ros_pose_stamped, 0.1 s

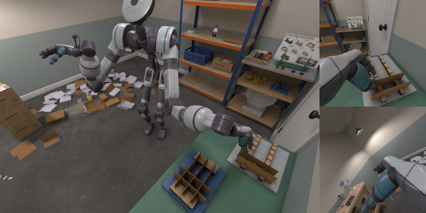R 610 -407 443, 92 -33 -22, -33 -94 7, 119, tips 21 -14 152, 30 130 154, 6 130 155. L 589 821 112, 19 46 -86, 92 -38 0, 15, tips 21 -40 153, 30 -76 155, 5 -76 154. Base. Camera 1141 563 793, -68 -29 -67, -37 93 -3
right_pose: {position: {x: 0.6103, y: -0.4065, z: 0.4427}, orientation: {x: 0.774, y: -0.108, z: 0.610, w: 0.130}}
right_gripper: {position: 0.1190}
right_thumb: {thumb_x: 0.0213, thumb_y: -0.0136, thumb_z: 0.1519}
right_index: {index_x: 0.0300, index_y: 0.1296, index_z: 0.1536}
right_middle: {middle_x: 0.0057, middle_y: 0.1302, middle_z: 0.1545}
left_pose: {position: {x: 0.5894, y: 0.8211, z: 0.1119}, orientation: {x: -0.804, y: -0.535, z: -0.216, w: 0.145}}
left_gripper: {position: 0.0153}
left_thumb: {thumb_x: 0.0213, thumb_y: -0.0400, thumb_z: 0.1529}
left_index: {index_x: 0.0299, index_y: -0.0757, index_z: 0.1548}
left_middle: {middle_x: 0.0055, middle_y: -0.0757, middle_z: 0.1544}
base: {forward: 0.0000, left: 0.0000, turn_left: 0.000}

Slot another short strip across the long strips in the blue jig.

right_pose: {position: {x: 0.6103, y: -0.4067, z: 0.4428}, orientation: {x: 0.774, y: -0.108, z: 0.610, w: 0.130}}
left_pose: {position: {x: 0.5894, y: 0.8210, z: 0.1039}, orientation: {x: -0.803, y: -0.535, z: -0.216, w: 0.145}}
left_thumb: {thumb_x: 0.0212, thumb_y: -0.0401, thumb_z: 0.1530}
left_middle: {middle_x: 0.0055, middle_y: -0.0762, middle_z: 0.1544}
base: {forward: 0.0000, left: -0.0001, turn_left: 0.000}
